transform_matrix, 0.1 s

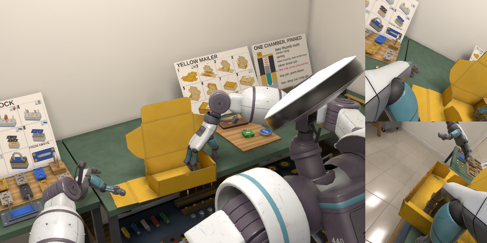R 718 -46 915, -1 -15 -99, 0 99 -15, 56, tips 21 21 153, 30 98 155, 6 97 155. L 707 328 976, 1 -88 -47, -98 -9 15, 119, tips 22 44 130, 30 -160 130, 6 -160 131. Base. Camera -561 690 1849, 80 -40 -45, -47 -88 -5
right matrix: -1.000 0.002 -0.011 0.718 0.004 0.988 -0.151 -0.046 0.010 -0.152 -0.988 0.915; gripper: 0.056; thumb: 0.021 0.021 0.153; index: 0.030 0.098 0.155; middle: 0.006 0.097 0.155
left matrix: 0.177 -0.984 0.010 0.707 -0.466 -0.092 -0.880 0.328 0.867 0.152 -0.475 0.976; gripper: 0.119; thumb: 0.022 0.044 0.130; index: 0.030 -0.160 0.130; middle: 0.006 -0.160 0.131
base: 0.000 0.000 0.000

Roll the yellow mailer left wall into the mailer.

right matrix: -1.000 0.002 -0.011 0.717 0.003 0.991 -0.134 -0.042 0.011 -0.134 -0.991 0.915; gripper: 0.057; thumb: 0.021 0.020 0.153; index: 0.030 0.097 0.154; middle: 0.005 0.096 0.154
left matrix: 0.177 -0.984 0.009 0.707 -0.466 -0.092 -0.880 0.328 0.867 0.152 -0.475 0.975; middle: 0.006 -0.160 0.132
